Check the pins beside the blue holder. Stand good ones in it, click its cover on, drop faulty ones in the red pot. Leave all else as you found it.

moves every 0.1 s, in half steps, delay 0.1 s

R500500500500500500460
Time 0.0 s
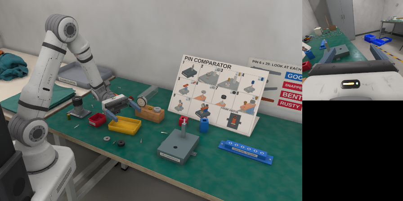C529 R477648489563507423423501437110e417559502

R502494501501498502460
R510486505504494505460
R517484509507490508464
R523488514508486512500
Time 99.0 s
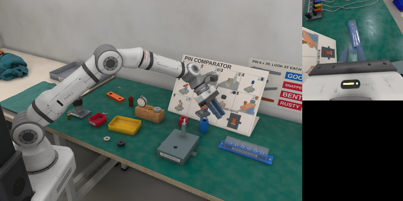C529 R573652497557568454438499422025e456582490

R415498578498514501500
R415500578498512501500
R415500580500512500500
R415500578500514500500
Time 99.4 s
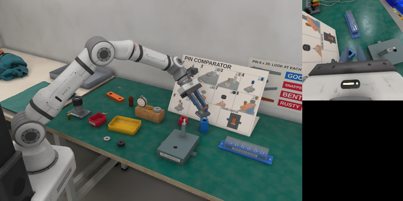C529 R555651513553567448431499428025e448578499

R415504578500514500500
R415504580500514500500
R415504578498514501500
R415506578498514501500
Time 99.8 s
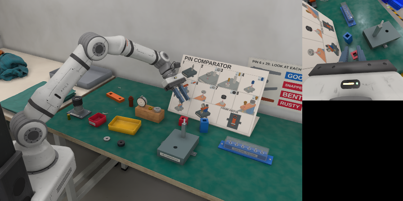C529 R537652530548567443424499435025e442578508

R415506578499512498500
R415506578499512498500
R417506577500514500500
R417510577500514500500
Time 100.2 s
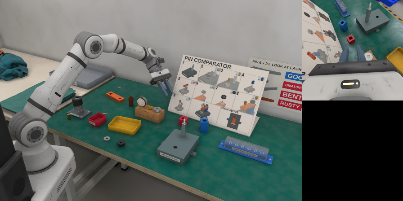C529 R519653546544566438419500442025e435581518

R415512578500514500500
R415514578500512500500
R417516577498512501500
R417520577498512501500
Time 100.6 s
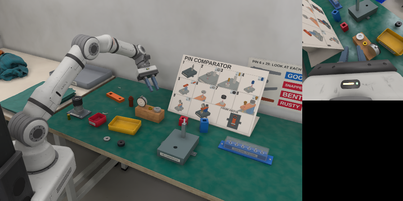C529 R501656562538565435414500450025e429588529

R417524577500514500500
R420532574499514498500
R425538569499512498500
R438548556500510500500
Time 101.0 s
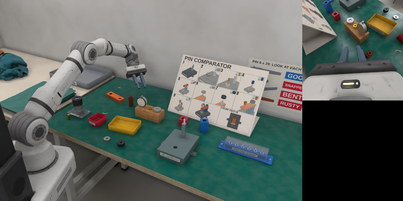C529 R484661578532564430409500458025e424600540

R453550544500508500500
R472544525
R485534513
R495522504
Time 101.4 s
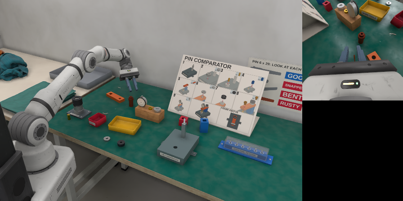C529 R475671586529564429407500462025e422610545

R499512502
hold
hold
hold
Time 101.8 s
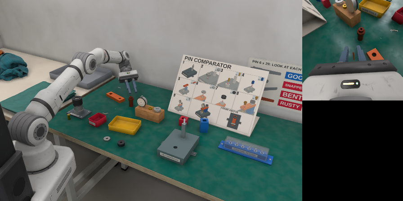C529 R474673587529564429407500462025e422611546

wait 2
R502514499500498500495
R502528499
R499538498500496500500
R500536500
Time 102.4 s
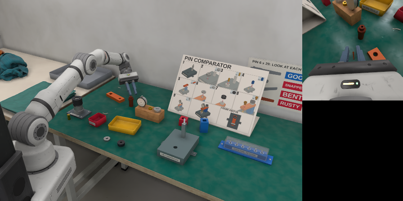C529 R475678587530564429408500461020e422612546

R500528500
R502522499
R500514500
hold
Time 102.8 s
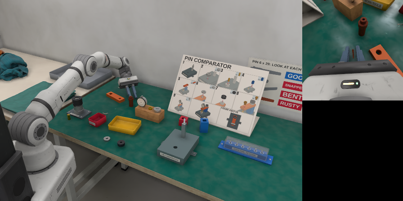C529 R475683587531564430408500460020e422614547

R500504500
hold
hold
R500502500501500502480
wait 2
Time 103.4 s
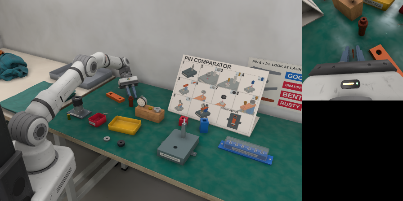C529 R475683587530564429408499460012e422614547

hold
hold
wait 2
R500484500
R499464498
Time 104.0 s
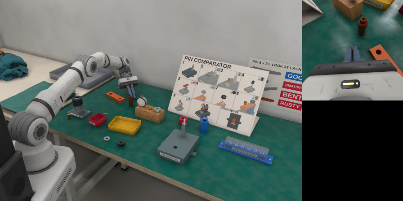C529 R475683587530564430408499460005e422614547

R495442491502496499500
R491432484502492501500
R479424467504484505500
R467426447504476507500
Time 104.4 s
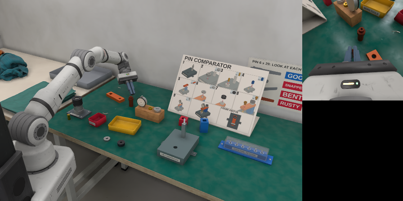C529 R474671584533565432410500456005e419599541

R456436430507470508500
R450454423507466510500
R448468419508464512500
R448476418508462512500
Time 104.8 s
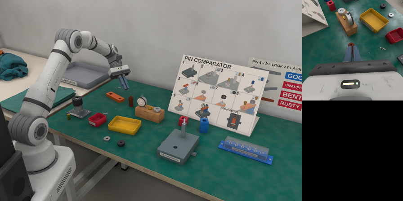C529 R465659570543571444422497437005e409570523

R448484418508464512500
R448488419508464512500
R448492419508464512500
R447496420508464512500
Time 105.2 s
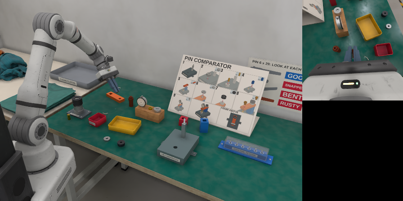C529 R455656555549577459440496420005e401557507

R447502420508464512500
R449510421508464512500
R452526425507466510500
R456540432507470508500
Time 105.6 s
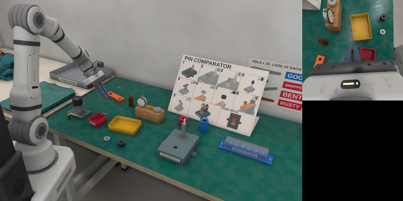C529 R443656537551584480467498406005e391545479

R467552452504478507500
R478554469502486506500
R490548486501492504500
R496536493
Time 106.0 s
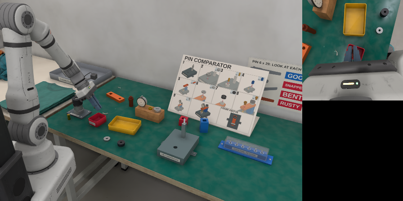C529 R437667527550586490481500402005e390545477

R499518496
hold
hold
hold
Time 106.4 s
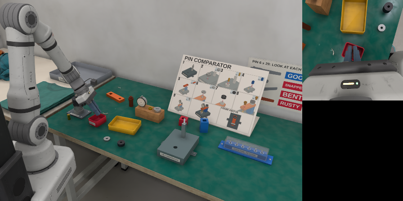C529 R437670527549587491481500402005e390545478

R498514501
R494526502
R496530501
R498524501500500500510
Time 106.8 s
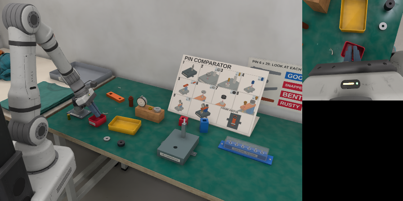C529 R436675527549586490481500402005e391546483

R500514500500500500509
hold
hold
R500500500
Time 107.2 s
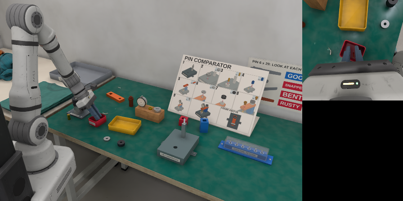C529 R436676527549586490481500402014e392547485

hold
hold
hold
hold
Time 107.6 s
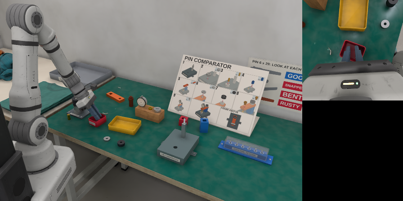C529 R436677527549586490481500402014e392547485

hold
hold
hold
R500484500
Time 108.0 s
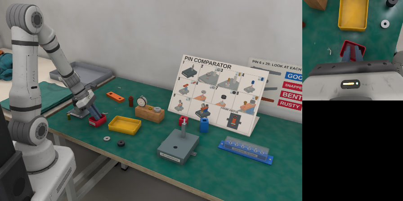C529 R436677527549586490481500402014e392547485

R501468502500500500516
R502454512501502502500
R504454528501504504500
R509470556502510506500
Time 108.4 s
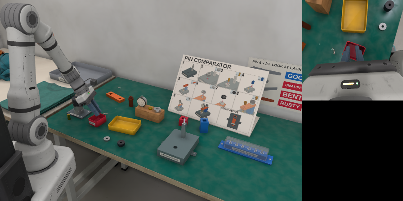C529 R436670529549587490480500402022e391545480

R512492576503514510500
R512514580503516510500
R510522566502514508500
R506526542501508504500
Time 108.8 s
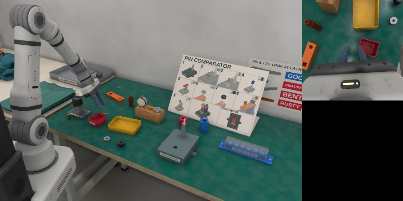C529 R438670545541590487470500405030e394549491

R504524522501504502500
R501518510
R499510504
R501504502
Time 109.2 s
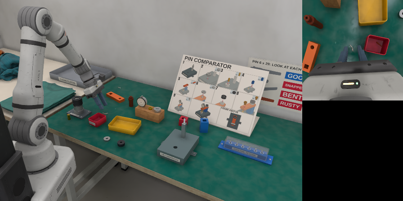C529 R439674548540590486468500405030e396551496

hold
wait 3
R500512500501504502490
R500526500501506502500
R501536502500508500500
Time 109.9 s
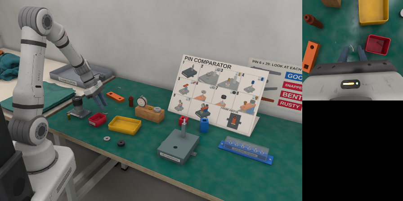C529 R439675548540591486466500406025e397552498

R500538500
R498532501500504500500
R500522500
R500512500
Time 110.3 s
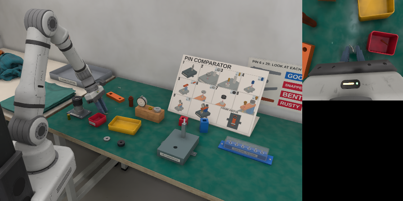C529 R439682548539591484463500407020e399555504

R500506500
hold
hold
R500502500500500500480
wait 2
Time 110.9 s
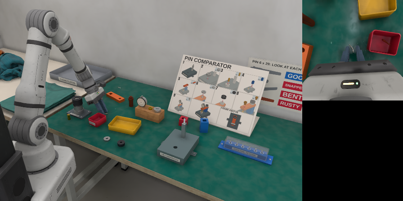C529 R439683548539590484463500407020e399555504

hold
hold
hold
hold
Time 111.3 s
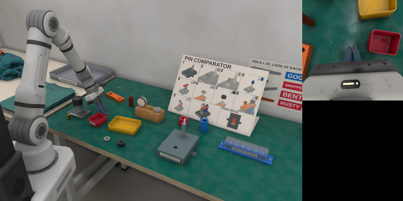C529 R439683548539591484463500407005e399555504

R499486498
R499468498
R498446494
R496436487499500498500
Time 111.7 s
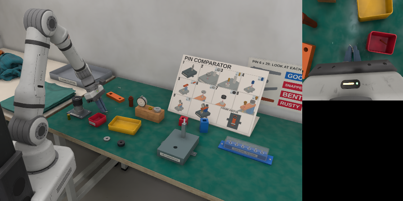C529 R439677548539591484463500407005e397553499

R491430463499500496500
R482432441498500492500
R477450423495500491500
R476476422495500491500
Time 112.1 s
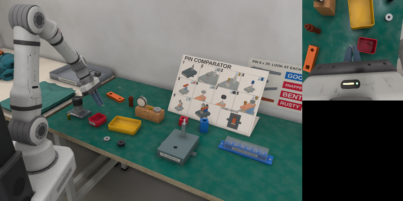C529 R436664537544589484463501407005e391546483

R483508438
R487532458497500497500
R494538479
R496532493
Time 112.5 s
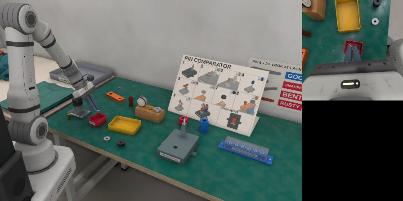C529 R433668527546587482464500407005e390545480

R499516498
hold
R500500500
hold
R500502500
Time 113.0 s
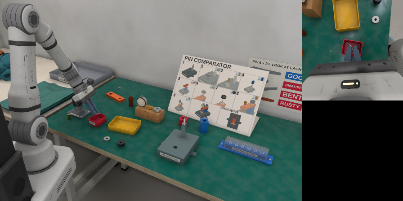C529 R433670527546587482463500407005e390546482

R501514504
R502526506
R501530504
R500524500500500500510
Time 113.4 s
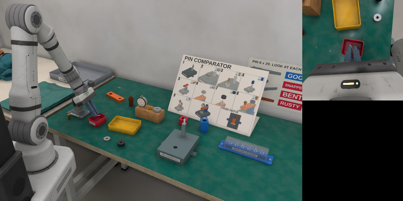C529 R433675528546587481463500407005e392547487

R499514498502500499509
hold
R500500500500500500500
hold
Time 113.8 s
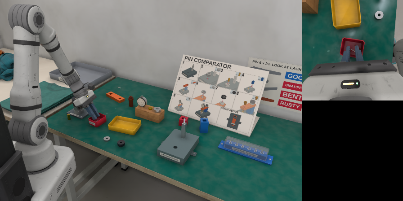C529 R433677528546587482463500407014e392548488

hold
hold
hold
R501484502
R501466502500500500511
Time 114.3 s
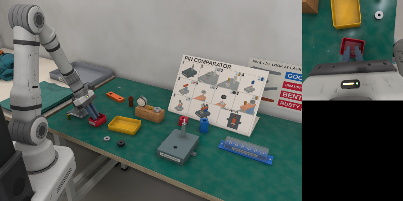C529 R433676528546587482463500407014e392547488

R503450510
R505444524499500498500
R510448553
R515460579499500496500
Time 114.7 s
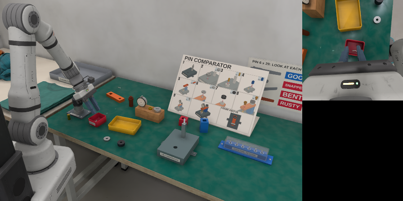C529 R434666531547586482464500407025e390546482

R519474599499500496500
R521484604499500496500
R520490607499500496500
R520496607498500494500
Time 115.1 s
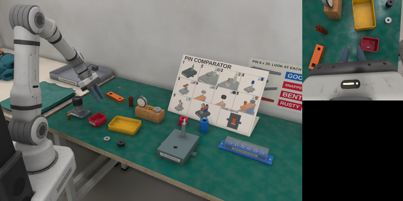C529 R438661552549585481463500407025e393551496

R520500607498500494500
R522500606
R522502606499498496500
R520504607498498494500
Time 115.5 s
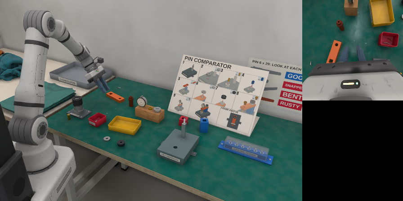C529 R442661574551583479463499407025e396560513

R520506607
R522506606501500496500
R521508604501500496500
R519512605500500494500
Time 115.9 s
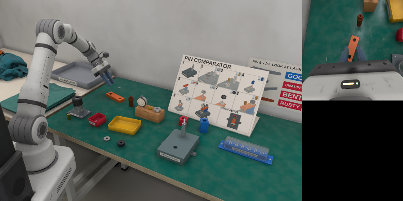C529 R446662596554581478463499407025e398574529

R521518602
R519524597499498496500
R516530581499498496500
R513534565
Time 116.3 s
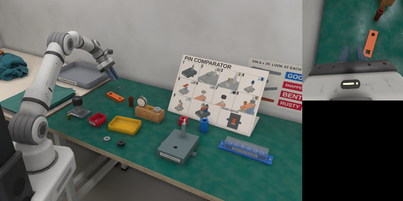C529 R449666617556580477463499407025e400593544

R510532541501500498500
R504528522501500498500
R500518508
R501510504
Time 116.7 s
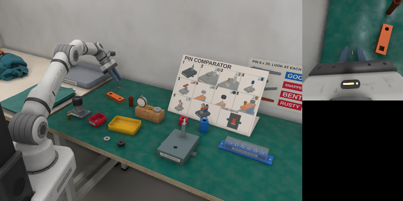C529 R451673625557579477463500407025e401603549

R501504502
hold
hold
hold
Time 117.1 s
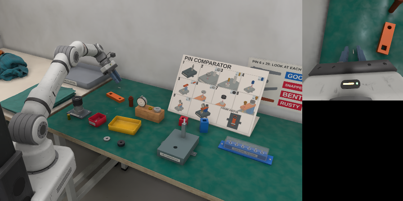C529 R451674625557579478464500407025e401604549

hold
R500512500500498500495
R500526500500496500500
R500536500
R498536501500498500500
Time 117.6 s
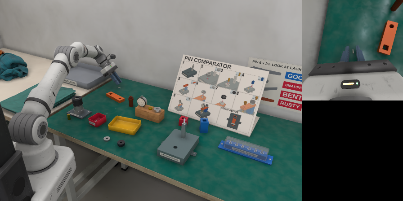C529 R451678625558579479465500406020e401605550

R498532501500498500500
R500524500
R500512500
R500504500
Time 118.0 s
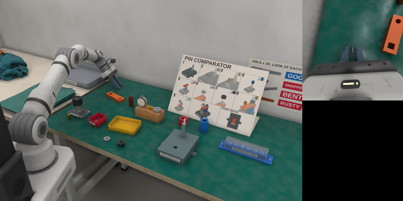C529 R451683625558579479466500406020e401607551

hold
hold
R500502500500500500480
hold
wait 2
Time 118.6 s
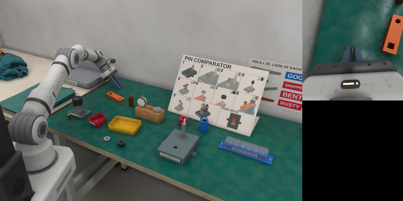C529 R451683625558579479466500406009e401607551

hold
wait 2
R502484499
R501468496
R496450480
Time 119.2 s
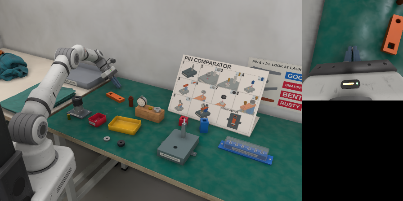C529 R451681625558579479466500406004e401605550

R493446462
R490448438
R487456414
R482464399
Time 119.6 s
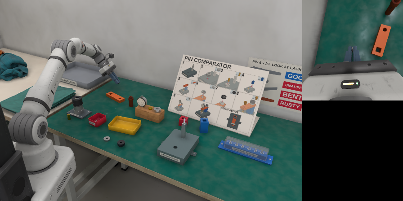C529 R449671616558579479466500406004e399587541

R481472395
R480480393
R482482391
R482484391
